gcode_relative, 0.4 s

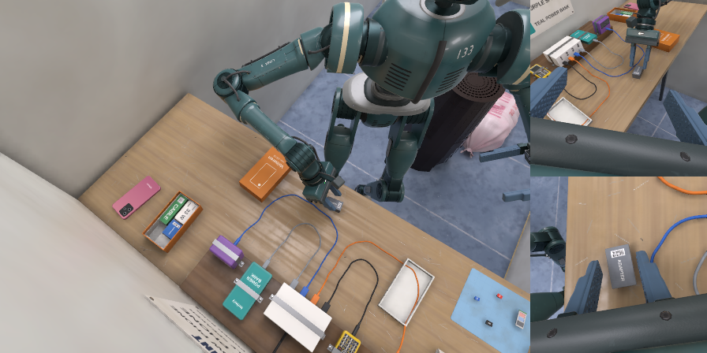R 391 -182 46, 17 54 -82, 95 -31 -1, 40. L 398 126 287, 15 -92 -37, -94 -2 -34, 110. Base. Camera 740 -307 891, -43 -9 -90, -12 99 -4

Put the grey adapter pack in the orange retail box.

T1 G91 G1 X1.3 Y3.4 Z-10.1
